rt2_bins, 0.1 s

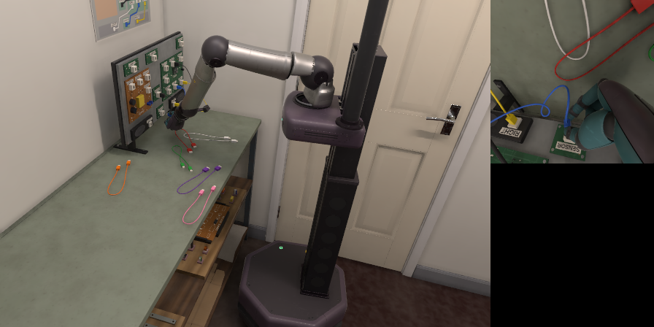R 666 -216 940, 66 -75 -4, 3 7 -100, 0, tips 10 36 124, 17 56 126, 6 45 63, -10 43 56, -22 42 51. Base. Camera 144 1252 1667, 9 -84 -53, -99 -15 7

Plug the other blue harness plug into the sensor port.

0 128 128 128 128 128 128 255 129 123 131 127 133 132 128 128 128 128 129 127 128 128 128 128 128 128
